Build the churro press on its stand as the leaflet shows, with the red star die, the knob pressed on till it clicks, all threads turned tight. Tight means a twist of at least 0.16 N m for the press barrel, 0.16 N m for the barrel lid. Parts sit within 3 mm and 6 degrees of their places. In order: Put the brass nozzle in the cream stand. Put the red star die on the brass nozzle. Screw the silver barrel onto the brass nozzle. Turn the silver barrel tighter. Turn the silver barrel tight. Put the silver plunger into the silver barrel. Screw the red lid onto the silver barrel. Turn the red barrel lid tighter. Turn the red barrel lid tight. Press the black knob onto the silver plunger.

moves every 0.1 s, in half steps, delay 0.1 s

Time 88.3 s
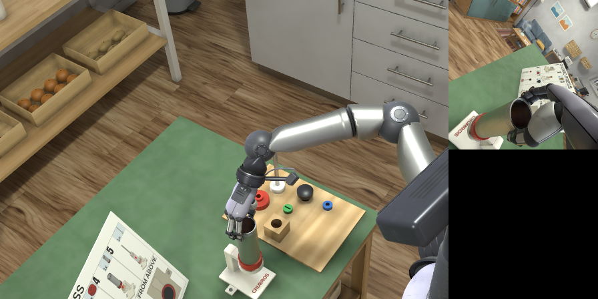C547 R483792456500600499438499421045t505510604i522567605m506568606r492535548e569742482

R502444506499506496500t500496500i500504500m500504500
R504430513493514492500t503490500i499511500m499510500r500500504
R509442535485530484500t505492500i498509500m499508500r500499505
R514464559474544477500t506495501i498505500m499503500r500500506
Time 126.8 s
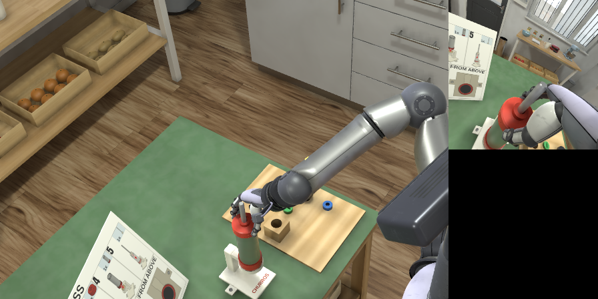C547 R484789456470594486459501591052t513507604i521572606m505572605r492535548e571715464

R499498490502636501500
R499498490502614501500
R498498492500584500500
R498498494500548500500
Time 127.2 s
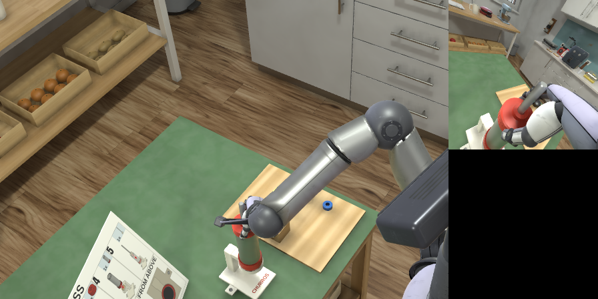C547 R484789456468594511529499596052t514507604i520571606m504571605r491536547e554711449

hold
hold
hold
R499498498500502500500t501518498i499491499m500491498
Rt500504500i500498500m500498500
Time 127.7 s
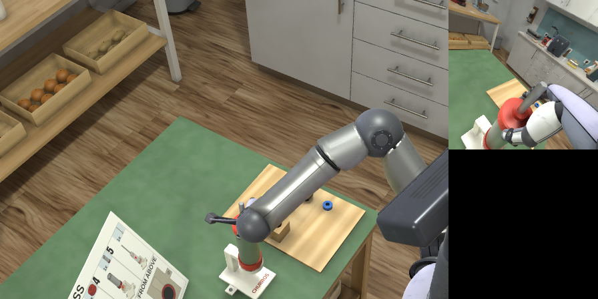C547 R484789456469594514538499593052t514507604i520571606m504571605r491536547e551712447

R499498498500480500500t500499500i500501500m500501500
R500498500500448500500t500498500i500502500m500502500
R501498504500410500500t501497500i500503500m500503500e577496560
R502498506498384501500t500494500i500505500m500505500r500500501
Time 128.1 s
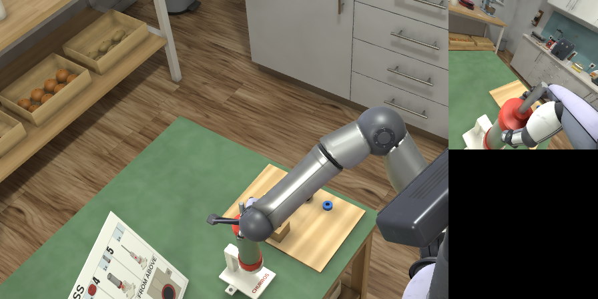C547 R483789456467594508521499598056t513505604i520574606m504574605r491536547e557711451

R502500506498370501500t500493500i500507500m501507500r500499504
R501500502500366500500t499496500i500503500m501504500r501498505e610550600
R498500501500378500500m501501500r501498506
R496498501500392500500t499501500
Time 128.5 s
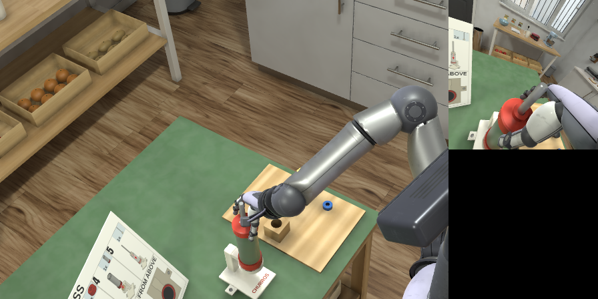C547 R484789456472594482446500584068t513499604i520579606m505580605r491534551e576717468

R494498502500402500500r500500503e547574565
R494498500501406502500t500501500
R494498502501408502500
R495498504501406502500r500500501
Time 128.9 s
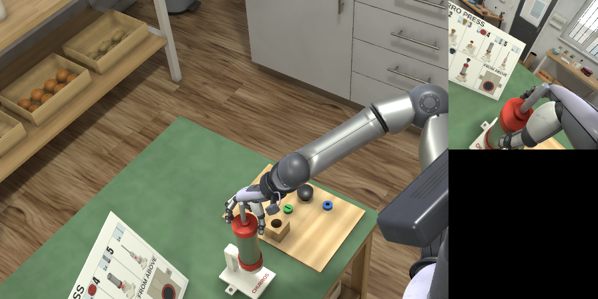C547 R484789456486594470411501545067t513499604i520578606m505579605r492534555e581727476

R494498502500400500500
R495500497500394500500
R494498495498384501500
R494498494499374502500
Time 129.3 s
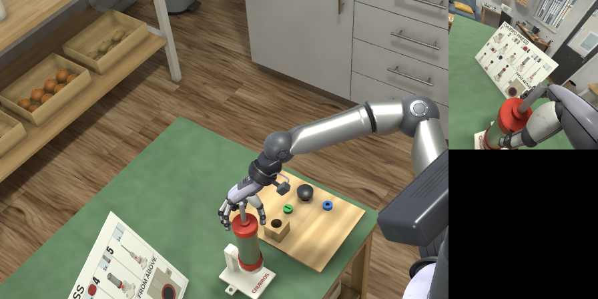C547 R483789457506594467401502488066t513500604i520578606m505579605r492534556e577741483

R493498492497382503500e389534479
R495498491497400503500e400528472
R498498492498434501500
R503498495500466500500
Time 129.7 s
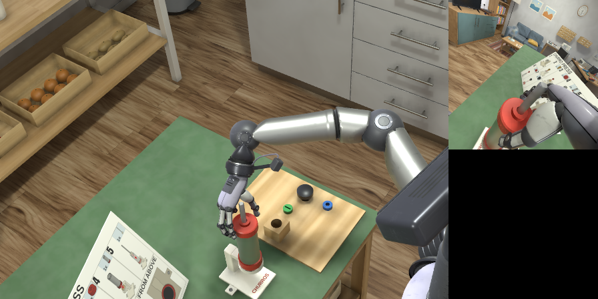C547 R483789457525594477432500426066t513500604i520578606m505579605r492534556e559747480

hold
hold
hold
R499498496502498499500t500502500m500499500
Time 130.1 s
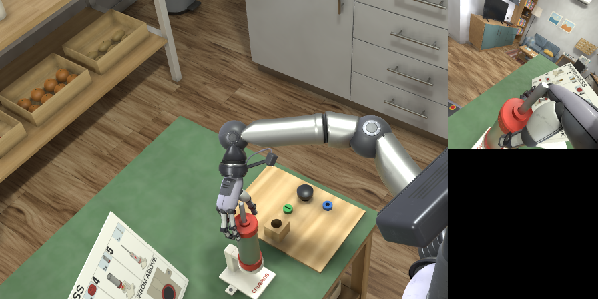C547 R483789456528594480444499417066t513500604i520578606m505579605r492534556e555748478

R499498496502488499500t500506500i500496500m500495500
R499498496500480500500
R499498496500482500500t500506500i500496500m500495500
Rt500506500i500496500m500495500
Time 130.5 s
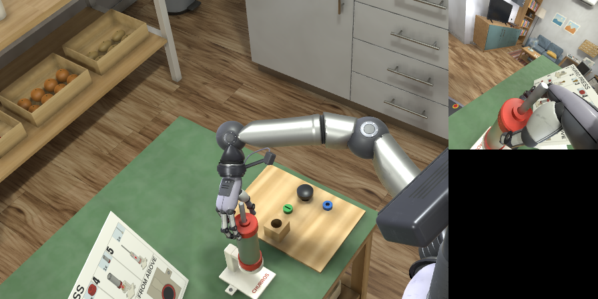C547 R483788456530594482449500414059t513504604i520576606m505575605r492534556e553748477

Rt500501500i500496500m500495500
Ri500496500m500498500
Rt500506500i500499500m500498500
R501500498500502500500t500518499i499495500m500494499r500500498
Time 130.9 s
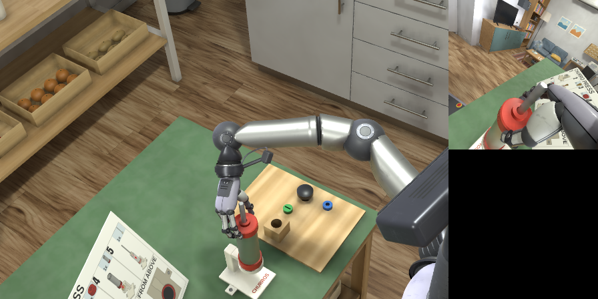C547 R483788456530594484453500412055t513505604i520573606m505572605r492534556e551748477

R502500499500518500500t501527497i499490500m500489498
R504498499500540500500t501528495i499488499m500487497r500500497
R504498499500570500500t502528495i499487499m500486497
R504498501500594500500r500500498
